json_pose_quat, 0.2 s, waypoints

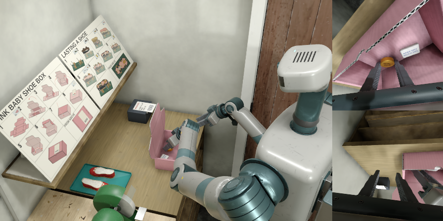R 659 -348 986, 71 15 -68, -20 98 0, 50. L 711 -192 907, 56 -6 -83, 11 99 0, 42. Base. Camera -138 740 2159, 53 -57 -63, -75 -66 -4
{"right": {"position": [0.659, -0.348, 0.986], "rotation": [0.395, -0.090, 0.913, 0.041], "gripper": 0.050}, "left": {"position": [0.711, -0.192, 0.907], "rotation": [0.293, 0.051, 0.955, -0.015], "gripper": 0.042}, "base": [0.000, 0.000, 0.000]}

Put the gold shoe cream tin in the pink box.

{"left": {"position": [0.711, -0.192, 0.908], "gripper": 0.052}}
